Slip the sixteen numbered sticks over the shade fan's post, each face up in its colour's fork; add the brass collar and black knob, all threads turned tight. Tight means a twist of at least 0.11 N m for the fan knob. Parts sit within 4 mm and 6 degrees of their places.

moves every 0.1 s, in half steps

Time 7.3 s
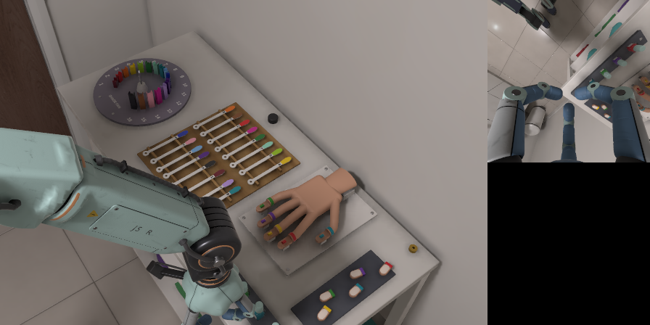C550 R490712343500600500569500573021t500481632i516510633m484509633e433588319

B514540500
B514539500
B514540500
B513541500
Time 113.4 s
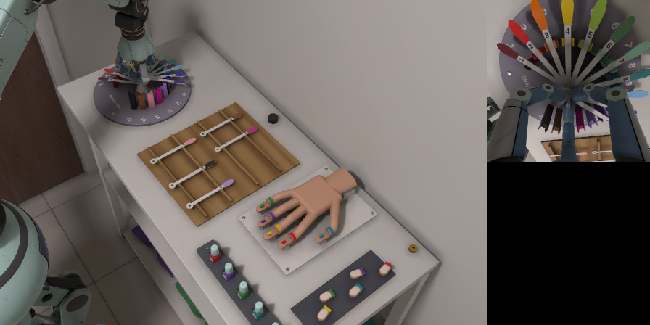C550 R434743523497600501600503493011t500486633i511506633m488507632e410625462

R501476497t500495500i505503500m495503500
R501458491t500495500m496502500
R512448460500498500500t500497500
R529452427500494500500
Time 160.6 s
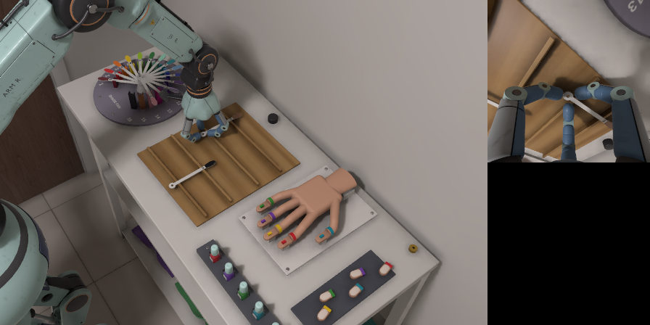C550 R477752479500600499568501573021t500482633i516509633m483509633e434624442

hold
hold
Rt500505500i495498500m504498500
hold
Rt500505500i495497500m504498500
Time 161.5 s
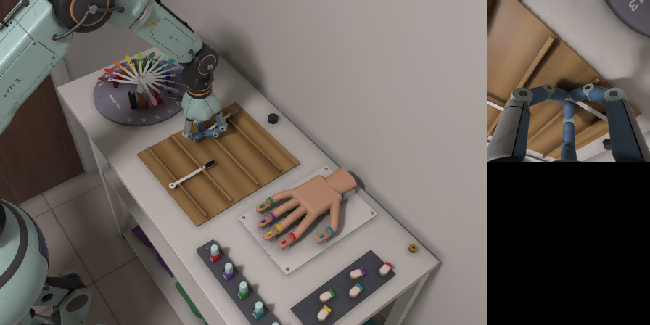C550 R478752479500600499568500573009t500488634i510506635m488507634e434624442

Rt500503496i496498495m504498496
R500496500
R499470503500502500500i496498497m504498497
R496442506500512500500t500503498
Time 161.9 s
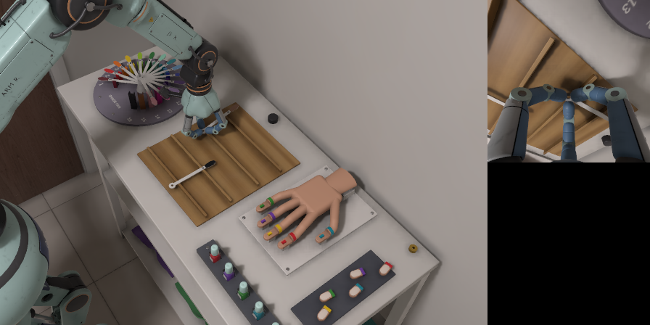C550 R477748480500600499569500572009t500488633i511506633m488507633e433622441

R479422519502540499500
R461418536500570500500
R448440553501586502500
R442470561501592502500
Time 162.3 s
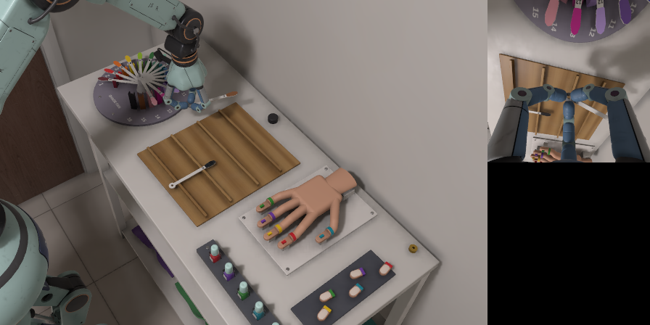C550 R469733488500600500596500528009t500488633i511506633m488507633e425613440

R444492560501592502500
R443500558501592502500
R443502556500594500500
R443500556500594500500
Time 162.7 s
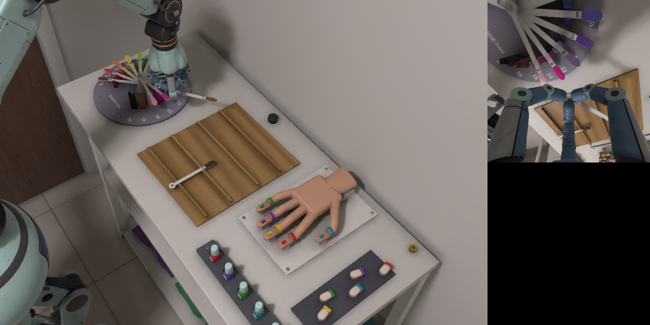C550 R456733501500600499592500460009t500488633i511506633m488507633e419613446

R441500559503592501500
R440500562503592501500
R432500568501592502500
R427500572501584502500
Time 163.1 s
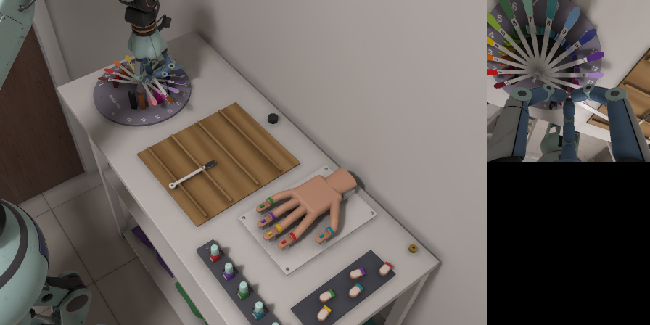C550 R442733515499600500547500412009t500488633i511506633m488507633e413616453

R437500565500558500500
R451500550500532500500
R473500528
R490500509
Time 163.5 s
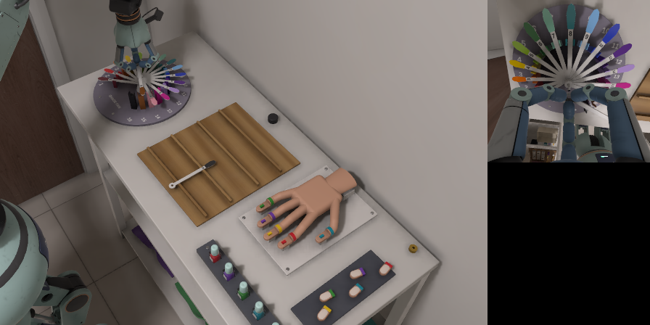C550 R433733524500600500527500404009t500488633i511506633m488507633e408619459

hold
Ri496499498m504496497
R500500500502502499500
R500504500504506501500
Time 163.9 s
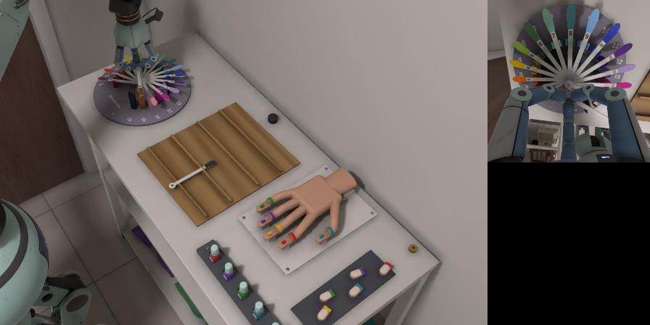C550 R433733524500600501526501403009t500488633i511506633m488507633e408618458

R502510499506510500500
R501512497506512500500
R501512497506510500500
R500508500504506501500
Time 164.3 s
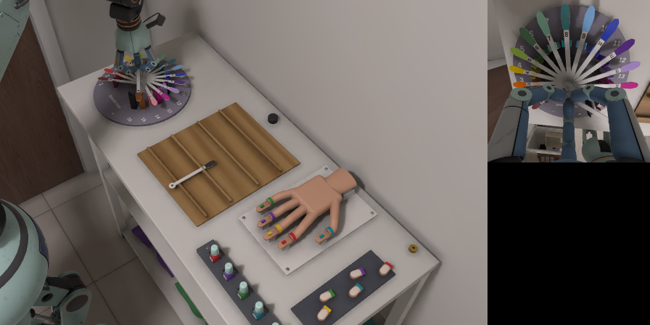C550 R434735524500600505519505402009t500488633i510506633m488507633e408618458

R500508500
R500506500
R500506500
R500506500
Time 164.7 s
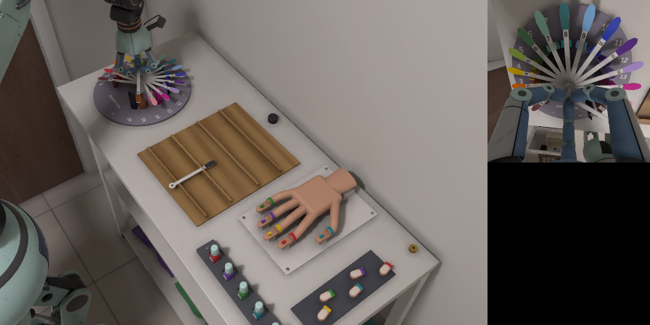C550 R434737524499600505518505402009t500488633i510506633m488507633e408618458

R500508500
R500508500
R500510500
R500510500
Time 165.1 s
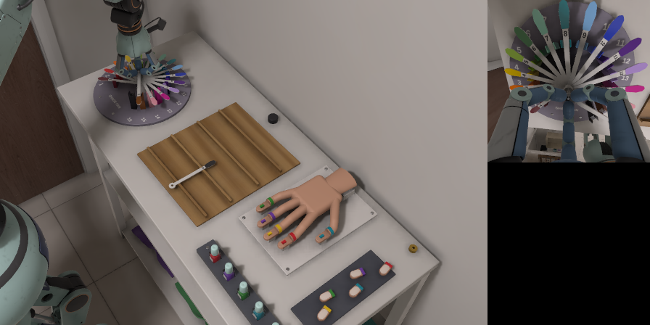C550 R434739524499600505518505402009t500488633i510506633m488507633e409620459

R500508500
R500504500
R500502500
hold
hold
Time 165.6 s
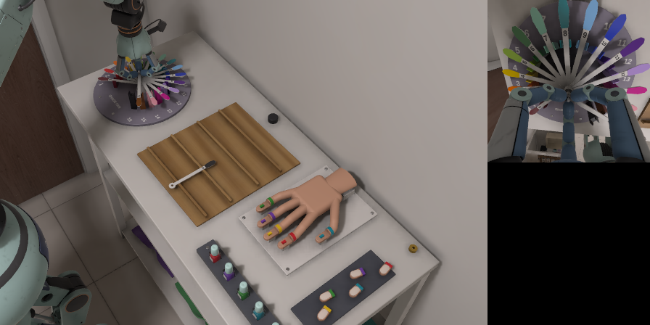C550 R434740524499600505518505402009t500488633i510506633m488507633e409620459

R500504500498496501500
R500510500496492499500
R500512500
R498512501
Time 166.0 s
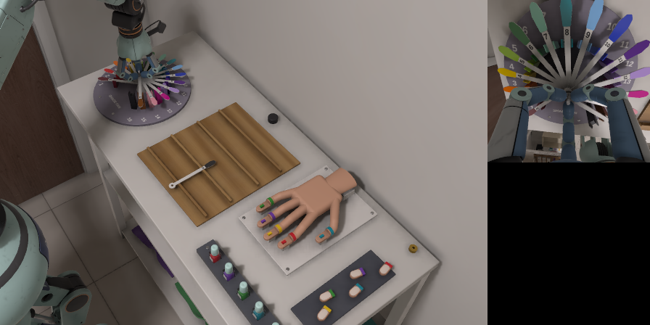C550 R434742524500600503521503402009t500488633i510506633m488507633e409622460

hold
R500502500
hold
hold
R500500500t500501499i498499499m502498498
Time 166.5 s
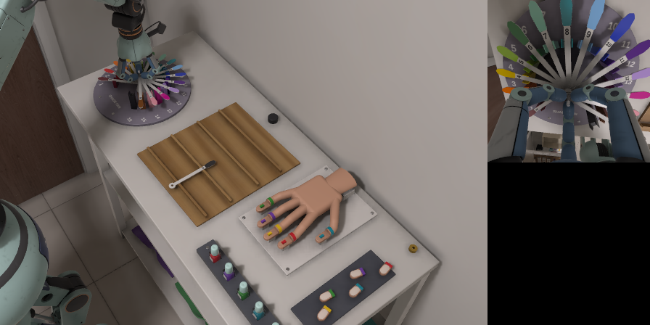C550 R434742524500600503521503402009t500488633i510506633m488507633e409622460

R500498500t500501500i499500500m501500500
R500496500t500498500i502501500m498501500
R500492500t500495500i504502500m496502500
R501476497t500494500i506503500m495503500
